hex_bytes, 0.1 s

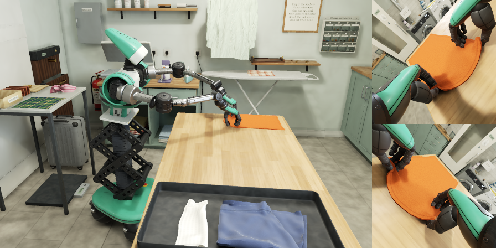R 289 716 1826, 5 100 0, 98 -5 20, 36, tips 15 22 124, 21 72 125, 4 73 125, -13 73 122, -27 74 110. L 302 715 1998, 4 100 -1, -91 5 42, 1, tips 15 -41 123, 17 -58 125, 4 -57 126, -13 -51 121, -28 -52 109. Base. Camera 879, 0 37 93, 100 0 0

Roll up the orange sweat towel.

800800800800800800A11800800800800800800800800800800800800800800800800800800800800800FFF800800800800800800800800800800800800800800800800800800
